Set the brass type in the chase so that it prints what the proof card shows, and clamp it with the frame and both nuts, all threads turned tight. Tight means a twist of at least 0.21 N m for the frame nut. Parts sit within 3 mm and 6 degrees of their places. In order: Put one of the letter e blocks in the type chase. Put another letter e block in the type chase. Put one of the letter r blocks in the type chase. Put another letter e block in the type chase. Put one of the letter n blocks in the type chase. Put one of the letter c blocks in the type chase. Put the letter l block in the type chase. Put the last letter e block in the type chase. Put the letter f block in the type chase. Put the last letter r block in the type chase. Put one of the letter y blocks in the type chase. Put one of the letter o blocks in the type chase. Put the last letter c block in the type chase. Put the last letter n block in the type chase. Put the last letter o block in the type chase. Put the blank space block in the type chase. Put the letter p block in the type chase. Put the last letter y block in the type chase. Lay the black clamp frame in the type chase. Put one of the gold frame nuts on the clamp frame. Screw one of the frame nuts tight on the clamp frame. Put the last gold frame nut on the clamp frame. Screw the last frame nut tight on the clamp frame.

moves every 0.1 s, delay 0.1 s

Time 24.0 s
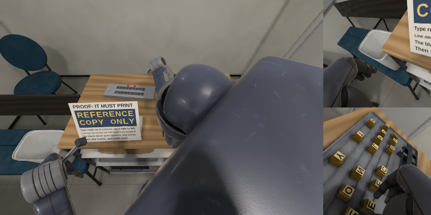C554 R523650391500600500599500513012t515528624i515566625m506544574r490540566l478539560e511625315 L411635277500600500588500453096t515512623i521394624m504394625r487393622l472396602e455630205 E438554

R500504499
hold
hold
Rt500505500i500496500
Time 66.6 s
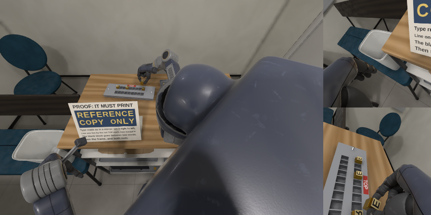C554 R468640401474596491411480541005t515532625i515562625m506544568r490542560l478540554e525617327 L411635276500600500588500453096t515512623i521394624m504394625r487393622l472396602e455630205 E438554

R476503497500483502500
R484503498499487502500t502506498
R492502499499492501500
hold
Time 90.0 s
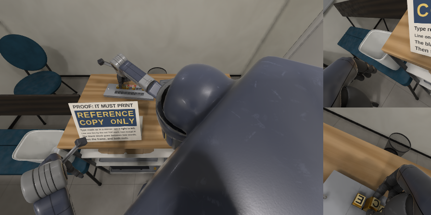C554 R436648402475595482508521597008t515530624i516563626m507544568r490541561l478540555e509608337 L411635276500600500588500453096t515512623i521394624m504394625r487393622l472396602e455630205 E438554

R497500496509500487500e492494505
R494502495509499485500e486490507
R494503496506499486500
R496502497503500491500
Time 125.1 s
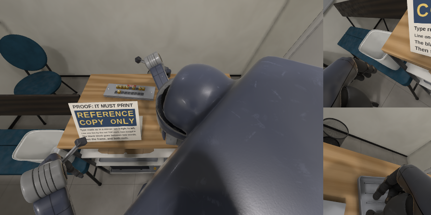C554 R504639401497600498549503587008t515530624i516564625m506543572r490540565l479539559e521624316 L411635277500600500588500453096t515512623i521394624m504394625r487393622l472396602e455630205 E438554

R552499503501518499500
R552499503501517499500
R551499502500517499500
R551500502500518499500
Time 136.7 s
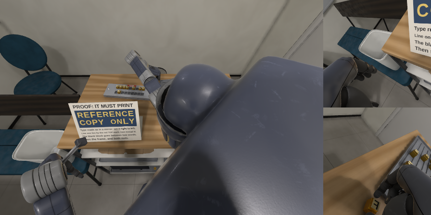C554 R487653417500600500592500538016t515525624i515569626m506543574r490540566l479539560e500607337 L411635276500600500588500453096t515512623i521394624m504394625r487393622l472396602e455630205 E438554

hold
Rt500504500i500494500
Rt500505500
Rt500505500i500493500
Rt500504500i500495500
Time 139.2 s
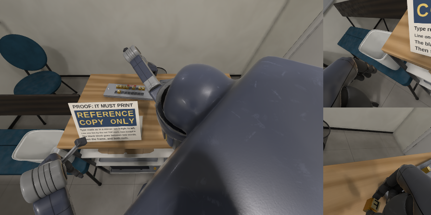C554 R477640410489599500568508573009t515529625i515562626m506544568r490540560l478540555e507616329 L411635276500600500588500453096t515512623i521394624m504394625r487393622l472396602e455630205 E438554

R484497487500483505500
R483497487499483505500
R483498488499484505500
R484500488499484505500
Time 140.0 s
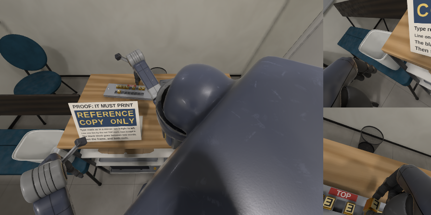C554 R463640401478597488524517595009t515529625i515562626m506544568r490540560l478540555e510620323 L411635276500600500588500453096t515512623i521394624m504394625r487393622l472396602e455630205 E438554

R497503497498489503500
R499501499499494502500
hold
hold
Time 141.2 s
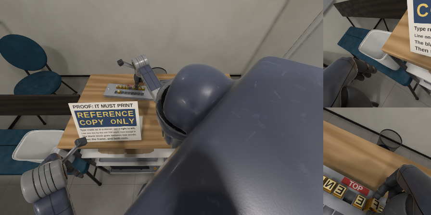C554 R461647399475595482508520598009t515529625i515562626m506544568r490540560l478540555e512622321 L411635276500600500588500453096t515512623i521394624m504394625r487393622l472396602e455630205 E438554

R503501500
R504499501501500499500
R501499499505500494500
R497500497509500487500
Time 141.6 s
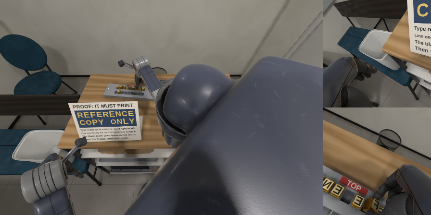C554 R462648400477596484509518598009t516529625i515561626m506544568r490540560l478540555e512622321 L411635276500600500588500453096t515512623i521394624m504394625r487393622l472396602e455630205 E438554

R494502495509500484500
R494503496507500485500
R496503497503500491500
R498502498
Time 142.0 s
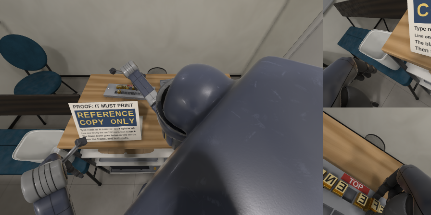C554 R461650399498600495511505599009t515528625i515561626m506544568r490540560l478540555e510622320 L411635277500600500588500453096t515512623i521394624m504394625r487393622l472396602e455630205 E438554

hold
hold
hold
Rt500506499i500496499
Rt500502500i500499500
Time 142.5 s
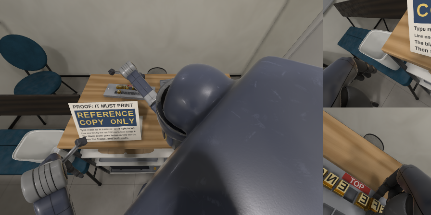C554 R460650399499600495511505599009t515528625i515561626m506544568r490540560l478540555e509622321 L411635277500600500588500453096t515512623i521394624m504394625r487393622l472396602e455630205 E438554

Rt500499500i500501500
Rt500498500i500502500
Rt500497500i499504500
Rt500496500i499505500
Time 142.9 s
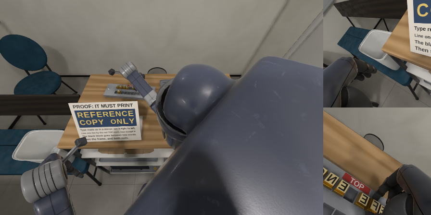C554 R460650399499600495511505599012t515526625i515562626m506544568r490540560l478540555e509622321 L411635277500600500588500453096t515512623i521394624m504394625r487393622l472396602e455630205 E438554

Rt500498500i499509500m500500502r500500502l500500502
Rt500500499i500509500l501499503
Ri500508500m500500502r500500502
Rt500501499m500500502r500500502l501499503
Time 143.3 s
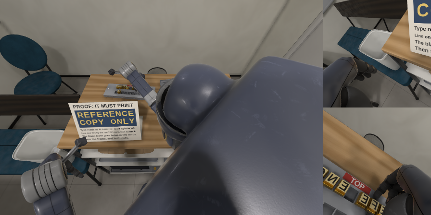C554 R460650399499600495511505599017t515524625i515568625m506544569r490540562l479540557e510622321 L411635277500600500588500453096t515512623i521394624m504394625r487393622l472396602e455630205 E438554

Rm500500502r500500502l500500502
R501495499m500500502r500500502
R501490499m500500502r500500502l500500501
R500482499i500498500m500500502
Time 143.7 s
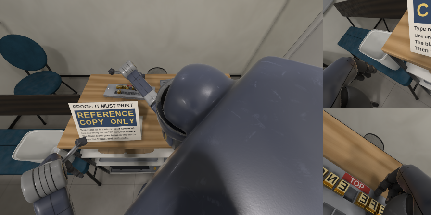C554 R460649399499600495511505599018t515525624i515572625m506544572r490540565l478539559e510622321 L411635277500600500588500453096t515512623i521394624m504394625r487393622l472396602e455630205 E438554

R501478498i500497500m500500502
R508482495501499499500i500496500m500500502
R517487491501500498500
R528491486500500497500
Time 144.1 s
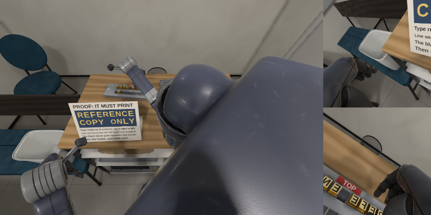C554 R464641397501600496511504599016t515525624i515569625m506543574r490540566l478539560e510622321 L411635276500600500588500453096t515512623i521394624m504394625r487393622l472396602e455630205 E438554

R536493483500500496500e515509484
R542495479500501496500e517511478
R546497477500501496500e515513472
R548498477500500496500
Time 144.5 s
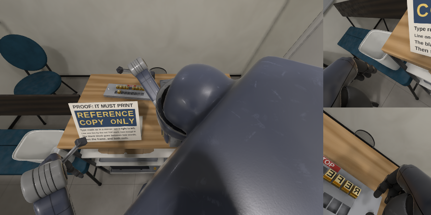C554 R482639389506600496512503599016t515525624i515568625m506543574r490540566l478539560e517627311 L411635277500600500588500453096t515512623i521394624m504394625r487393622l472396602e455630205 E438554

R548499477500500496500
R548501477500500496500
R548503477500500495500
R547504477501501495500
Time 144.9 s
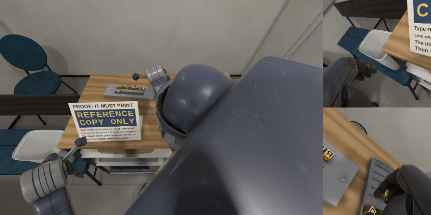C554 R501639380511599496512502599016t515525624i515568625m506543574r490540566l478539560e519630299 L411635277500600500588500453096t515512623i521394624m504394625r487393622l472396602e455630205 E438554

R544504478501501496500
R537505482500500496500
R529506486500500496500
R519507490500500496500
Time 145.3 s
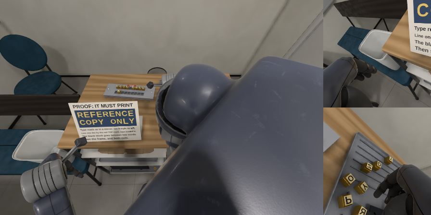C554 R519642372517598497512501599016t515525624i515568625m506543574r490540566l478539560e516632284 L411635277500600500588500453096t515512623i521394624m504394625r487393622l472396602e455630205 E438554

R511506494500500497500
R506504497
R502501498
hold
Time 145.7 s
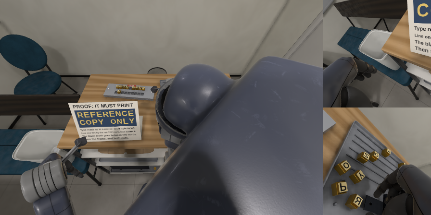C554 R523644370520598497512500599016t515525624i515568625m506543574r490540566l478539560e513632279 L411635277500600500588500453096t515512623i521394624m504394625r487393622l472396602e455630205 E438554

hold
R494505500
R488510501
R489513500
R494513499
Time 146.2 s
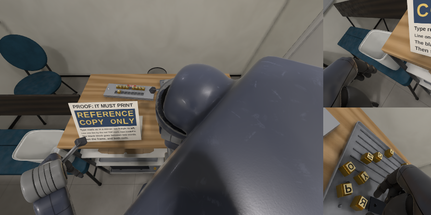C554 R521646370520598497512500599016t515525624i515568625m506543574r490540566l478539560e513632278 L411635277500600500588500453096t515512623i521394624m504394625r487393622l472396602e455630205 E438554

R497511499
R499509499
hold
R501501499
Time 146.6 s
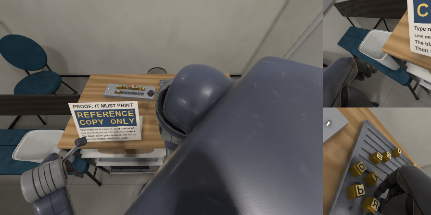C554 R519652371520598497512500599016t515525624i515568625m506543574r490540566l478539560e512632275 L411635277500600500588500453096t515512623i521394624m504394625r487393622l472396602e455630205 E438554

hold
Rt500504500i500495500
hold
Rt500504500i500495500
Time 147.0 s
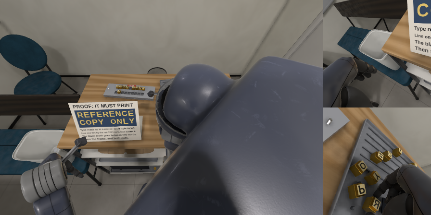C554 R519652371520598497512500599012t515528624i515565626m506543574r490540566l478539560e512632275 L411635277500600500588500453096t515512623i521394624m504394625r487393622l472396602e455630205 E438554

Rt500504500i500495500
Ri500499500
Rt500501500i500497499
Rt500504499i501494498m500500498r500500498l500500498
Rm500500497r500500497
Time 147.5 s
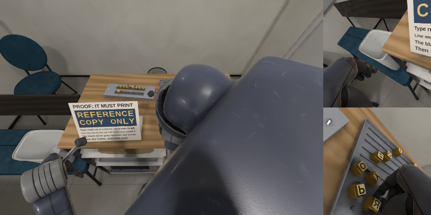C554 R519652371520598497512500599009t515529624i515563625m506543574r490540565l478539559e512632275 L411635277500600500588500453096t515512623i521394624m504394625r487393622l472396602e455630205 E438554

Rt500505499i501494499m500500497l501500497
Rm500500497r500500497
Rm500500497l501501498
Rm500500497r500501498l500501498
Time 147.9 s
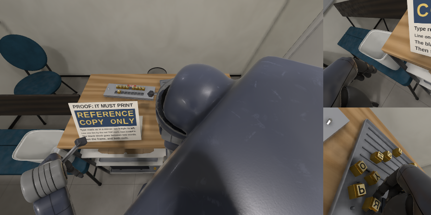C554 R519652371520598497512500599009t515529624i516563626m506544570r490540562l479540556e512632275 L411635277500600500588500453096t515512623i521394624m504394625r487393622l472396602e455630205 E438554

hold
R500496499
R500492499
R501486499
R501480499
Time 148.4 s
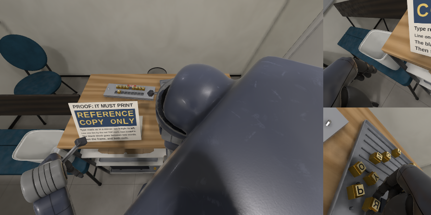C554 R519650370520598497512500599009t515529625i516562626m506544568r490541561l479540555e513632276 L411635277500600500588500453096t515512623i521394624m504394625r487393622l472396602e455630205 E438554

R500477499499500502500
R498476498496500505500
R494473498493500509500
R488468499491499513500e520495547
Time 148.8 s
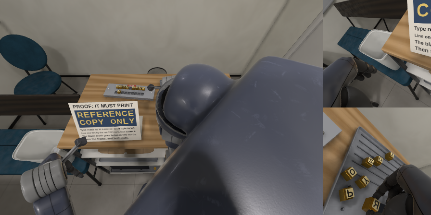C554 R518640370515599493512505599009t515529625i516562626m506544568r490541561l479540555e517632287 L411635277500600500588500453096t515512623i521394624m504394625r487393622l472396602e455630205 E438554

R480465500490498513500
R473464503491498511500
R470470505494499508500
R474479505498500504500e508487531
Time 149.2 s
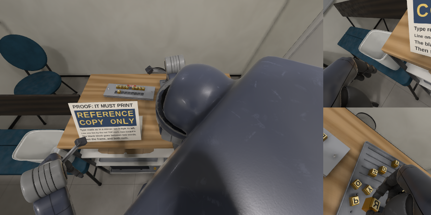C554 R509627370500598482508518598009t515529625i516562626m506544568r490541561l479540555e522629304 L411635277500600500588500453096t515512623i521394624m504394625r487393622l472396602e455630205 E438554

R479487505e525485523
R484490504e532482522
R485491504e525482522
R476490508t501506499m500500499r500501499l500500499e513480528
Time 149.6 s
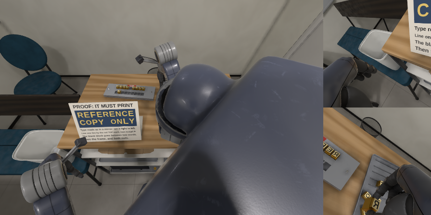C554 R498620373497598480508520598009t515529625i516562626m506544568r490541561l479540555e533620319 L411635277500600500588500453096t515512623i521394624m504394625r487393622l472396602e455630205 E438554

R463489515e497478534
R456492520500500500500e483479534
R455496522e477482529
R457501523e475485523
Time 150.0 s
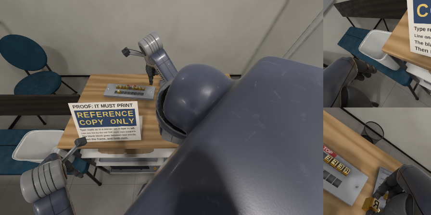C554 R482617381497598479508521597009t515530625i516563626m506544567r490542560l478540554e528611333 L411635277500600500588500453096t515512623i521394624m504394625r487393622l472396602e455630205 E438554

R458507524e475487518
R460514525e476489514
R462520524
R466526521
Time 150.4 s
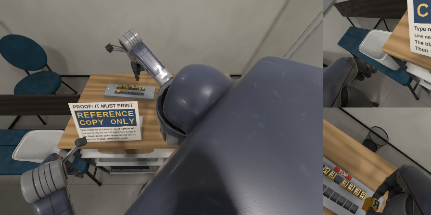C554 R465620391497598479508521597009t515530625i516563626m506544567r490542560l478540554e520606339 L411635276500600500588500453096t515512623i521394624m504394625r487393622l472396602e455630205 E438554

R472532517
R481532513
R489530508
R495524503
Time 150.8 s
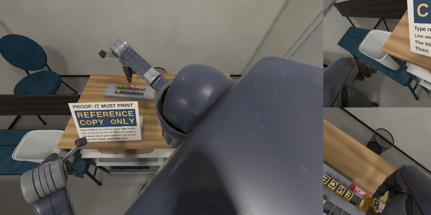C554 R453633399497598479508521597009t515530625i516563626m506544567r490542560l478540554e512605340 L411635276500600500588500453096t515512623i521394624m504394625r487393622l472396602e455630205 E438554

R498517500
R500509499
R501503499
R501500499
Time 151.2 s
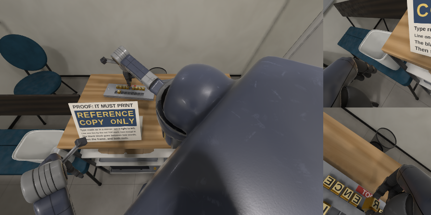C554 R451642400497598480508521598009t515530625i516563626m506544567r490542560l478540554e511608338 L411635276500600500588500453096t515512623i521394624m504394625r487393622l472396602e455630205 E438554

hold
hold
R501502499
R501508499500501501500
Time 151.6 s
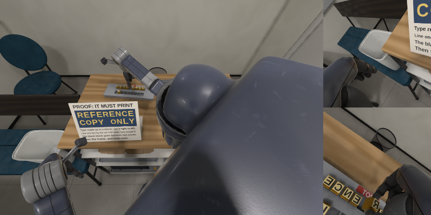C554 R451642400496598480508520598009t515530625i516563626m506544567r490542560l478540554e511608338 L411635276500600500588500453096t515512623i521394624m504394625r487393622l472396602e455630205 E438554

R501511499
R501509499500501500500
R500506498
R500504498
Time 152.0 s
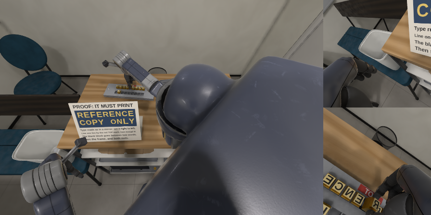C554 R451647400496598480509521597009t515530625i516563626m506544567r490542560l478540554e511609336 L411635276500600500588500453096t515512623i521394624m504394625r487393622l472396602e455630205 E438554

R502502500
R504500502
R502499501503500496500
R498500497508500489500
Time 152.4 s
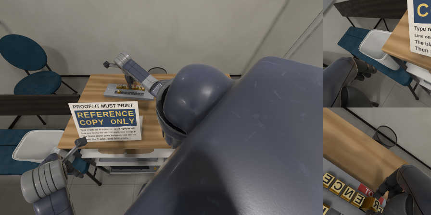C554 R452648401496598480509520597009t516529625i516562626m506544567r490542560l478540554e511610336 L411635276500600500588500453096t515512623i521394624m504394625r487393622l472396602e455630205 E438554

R495502495510500485500
R494503496508500485500
R496503497505500489500
R498502497
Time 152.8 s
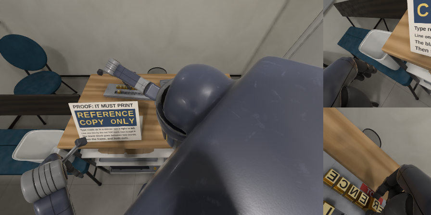C554 R450650400517598492512506599009t516529625i516562626m506544567r490542560l478540554e507608337 L411635276500600500588500453096t515512623i521394624m504394625r487393622l472396602e455630205 E438554

hold
R500500498500499500500
hold
hold
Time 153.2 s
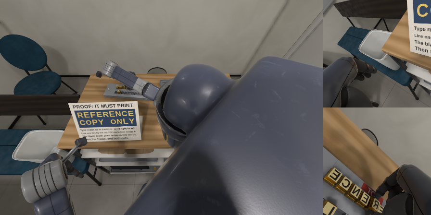C554 R450650400519598493511505599009t516529625i516562626m506544567r490542560l478540554e505608337 L411635277500600500588500453096t515512623i521394624m504394625r487393622l472396602e455630205 E438554

Rt501504499i500497499
Rt500501500i500499500
Rt500499500i500501500
Rt500498500i500502500
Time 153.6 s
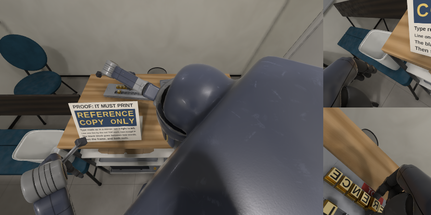C554 R450650400519598493511505599010t516529625i515563626m506544567r490542560l478540554e505608337 L411635277500600500588500453096t515512623i521394624m504394625r487393622l472396602e455630205 E438554

Rt500497500i500504500
Rt500496500i500506500
R500500499t500498500i500507500m500500502r500499503l500499502
Rm500499504r500499505l501498503
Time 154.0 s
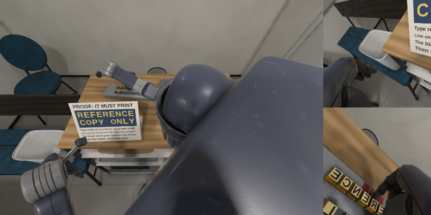C554 R450650400519598493511505599015t516525625i516566625m506544568r490542560l478540554e505608337 L411635277500600500588500453096t515512623i521394624m504394625r487393622l472396602e455630205 E438554

Rt499500499i499505500
Ri499504500m500499503r500499503l501499502
R501499500t499500500m500500502r500500502l500500502
R501495499m500500502
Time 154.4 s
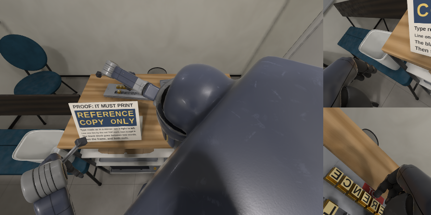C554 R450650400519598493511505599016t515525624i515569625m507542572r490540565l479538558e505608337 L411635277500600500588500453096t515512623i521394624m504394625r487393622l472396602e455630205 E438554

R501489499i500502501m500501502r500500501
R500481499i500499501l500501501
R502479499500501500500t500503500i500496500
R509483500500504500500t500504499i500497499
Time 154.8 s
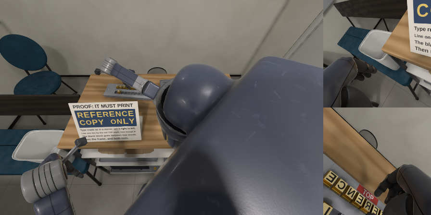C554 R450644400519598493512505599016t515525625i515570626m507543574r490540566l479539559e505607339 L411635276500600500588500453096t515512623i521394624m504394625r487393622l472396602e455630205 E438554

R519488502500508501500t501507499i501494499m500500498r500500498l500500498
R529491504501511502500t500503499i500497499m499500500r500500499l501500500
R536494505501513502500t500504499i500495499m500500498r500500498l500500499e517503499
R542495506501517502500m500500497r500500497l500501498
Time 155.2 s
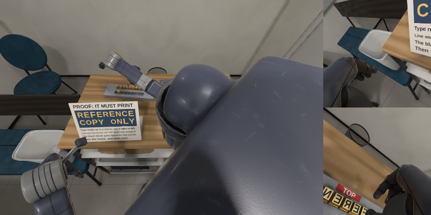C554 R462640402515598491527504596008t515531624i515565624m506543573r490540565l479539559e510608338 L411635276500600500588500453096t515512623i521394624m504394625r487393622l472396602e455630205 E438554

R546496506502520502500l500500497
R548498506502521502500t500495501i500502501m500500502r500500502l500500502
R548498506502521502500t500495501r500500502l500500502
R548499506502522502500m500500502r500500502l500500502
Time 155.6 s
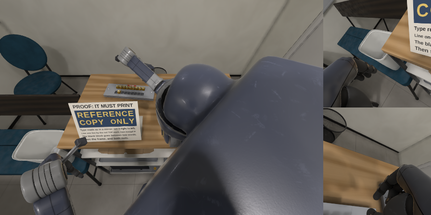C554 R480639405510599490552504585009t515530624i515565625m507543572r490540564l478539558e516609336 L411635276500600500588500453096t515512623i521394624m504394625r487393622l472396602e455630205 E438554

R547499506503522501500m500501502r500500501l501500501e514500498
R547500506503522501500e514499499
R548500506503522501500
R548501506503522501500
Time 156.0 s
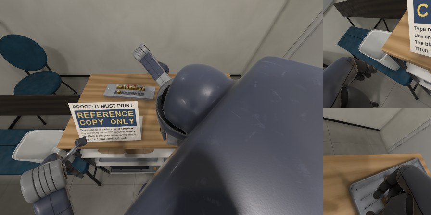C554 R503639408503600492580502560012t515528624i515566625m507544574r490540566l479539559e523610334 L411635276500600500588500453096t515512623i521394624m504394625r487393622l472396602e455630205 E438554

R546502506504522501500
R545503506504521500500
R542504505503520500500
R535505504503517500500
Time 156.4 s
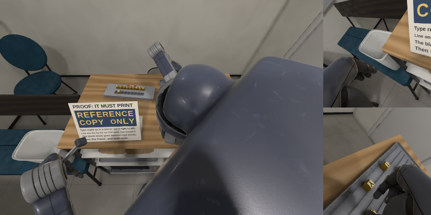C554 R521641411500600496594501534012t515527624i515566625m507544574r490540566l479539559e526610334 L411635276500600500588500453096t515512623i521394624m504394625r487393622l472396602e455630205 E438554

R528505503502514499500
R519505501502511499500
R510504500502508500500e502496503
R504503499501504500500
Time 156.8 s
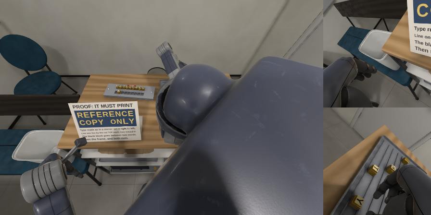C554 R531644413500600499599500515012t515527624i515566625m507544574r490540566l479539559e527609335 L411635276500600500588500453096t515512623i521394624m504394625r487393622l472396602e455630205 E438554

R502500499
hold
hold
R499504506
R498510512
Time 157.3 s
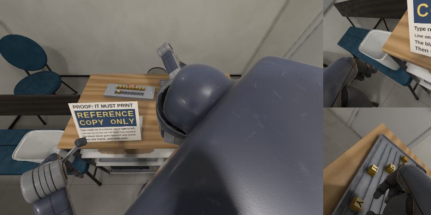C554 R532645413500600500599500512012t515527624i515566625m507544574r490540566l479539559e527607336 L411635276500600500588500453096t515512623i521394624m504394625r487393622l472396602e455630205 E438554

R499512510
R500512505
R500511501
R500508499
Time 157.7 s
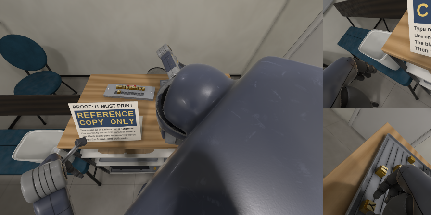C554 R531650417500600499599500513012t515527624i515566625m507544574r490540566l479539559e526606338 L411635276500600500588500453096t515512623i521394624m504394625r487393622l472396602e455630204 E438554

R500504498
hold
hold
Rt500504500i500497500
